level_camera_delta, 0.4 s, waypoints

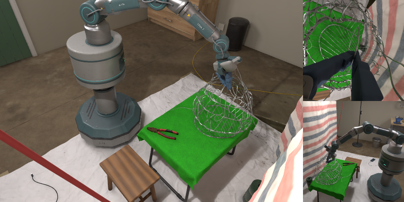R 424 722 917, 32 93 -19, 56 -35 -75, 0. Camera 1394, 0 67 74, 100 0 0

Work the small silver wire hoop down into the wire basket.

R504513497502525497501
